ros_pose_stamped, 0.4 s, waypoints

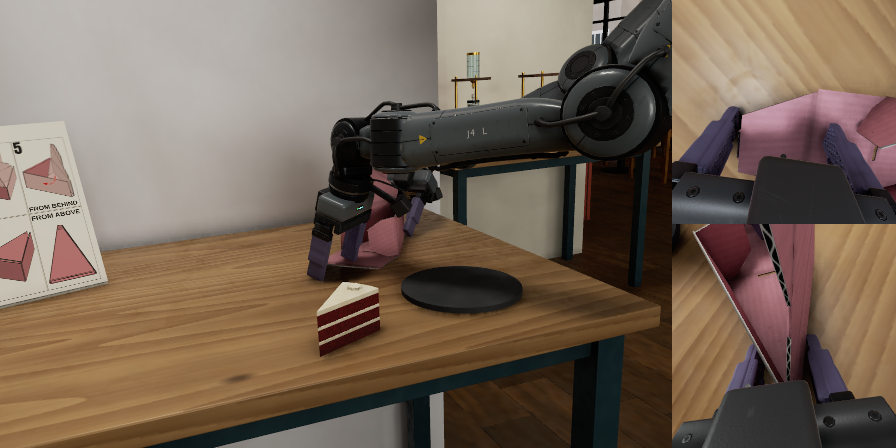R 611 -126 20, 11 69 -72, 99 -15 0, 46. L 645 94 17, 30 -7 -95, -15 -99 2, 90. Base. Camera 254 907 306, 41 -88 -24, -91 -41 -6
right_pose: {position: {x: 0.6108, y: -0.1258, z: 0.0199}, orientation: {x: -0.705, y: -0.603, z: -0.284, w: 0.243}}
right_gripper: {position: 0.0457}
left_pose: {position: {x: 0.6446, y: 0.0943, z: 0.0169}, orientation: {x: 0.985, y: -0.074, z: 0.153, w: 0.024}}
left_gripper: {position: 0.0899}
base: {forward: 0.0000, left: 0.0000, turn_left: 0.000}

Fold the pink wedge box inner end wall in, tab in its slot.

right_pose: {position: {x: 0.6102, y: -0.1257, z: 0.0199}, orientation: {x: -0.704, y: -0.603, z: -0.284, w: 0.243}}
right_gripper: {position: 0.0402}
left_pose: {position: {x: 0.6361, y: 0.1062, z: 0.0253}, orientation: {x: 0.978, y: -0.068, z: 0.169, w: 0.106}}
left_gripper: {position: 0.0692}
